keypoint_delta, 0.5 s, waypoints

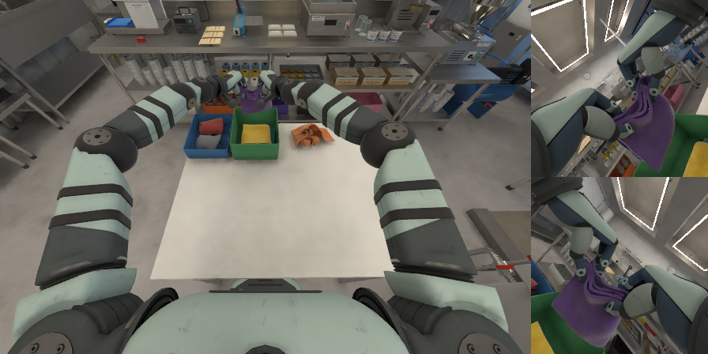R -21 371 640, -34 80 49, -30 -59 75, 8, tips 12 22 105, 18 43 106, 2 42 106, -11 38 102. L -75 375 641, 38 81 45, -37 58 -73, 8, tips 14 -23 105, 19 -44 106, 3 -43 106, -11 -39 102. Base. Head 0 56. Camera 1409, 0 83 56, 100 0 0

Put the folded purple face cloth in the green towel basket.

R487572489506492518514501506t502518495i499490496m501495497r500498499 L489571505514492500511501486t500482495i498509496m501504498r501502499 B500500500
